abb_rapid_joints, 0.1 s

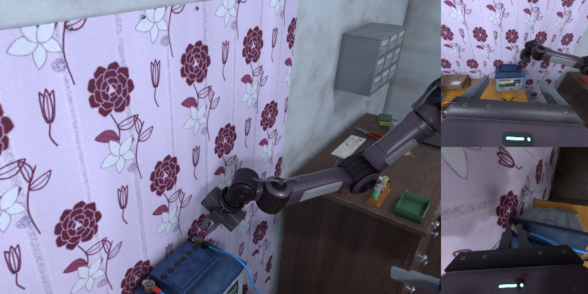R joints 40 4 -27 62 37 -79 -69, 701 -216 223, 41 -31 -86, -68 52 -52, 12. L joints -15 40 34 129 -66 12 -127, 455 220 431, 60 -76 -25, -79 -62 -2, 110. Torso joints 833. Camera 764 599 917, -10 -87 -47, -99 11 1
T_ROB_R: MoveAbsJ [39.6,3.6,-26.9,62.4,37.4,-78.5,-68.6], vmax, fine, tool0;
T_ROB_R: g_MoveTo 11.7;
T_ROB_L: MoveAbsJ [-14.6,39.7,33.6,128.5,-65.8,12.0,-127.0], vmax, fine, tool0;
T_ROB_L: g_MoveTo 110.0;
Set_torso [832.6];

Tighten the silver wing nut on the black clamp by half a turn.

T_ROB_R: MoveAbsJ [38.9,8.6,-40.2,71.7,49.3,-84.2,-69.6], vmax, fine, tool0;
T_ROB_R: g_MoveTo 47.0;
T_ROB_L: MoveAbsJ [-14.6,39.7,33.4,128.4,-65.7,11.9,-127.3], vmax, fine, tool0;
Set_torso [833.8];
